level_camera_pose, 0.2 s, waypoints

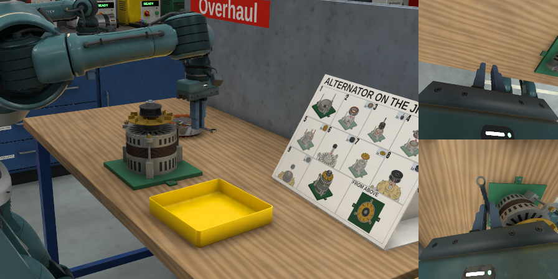R -28 412 1390, 0 100 0, -68 -1 -73, 9. L -368 349 1693, 0 100 0, 52 0 -86, 14. Base. Camera 547, 0 31 95, 100 -1 0
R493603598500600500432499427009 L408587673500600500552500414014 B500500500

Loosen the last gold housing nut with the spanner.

R494603599500600500437499422000 L410587669
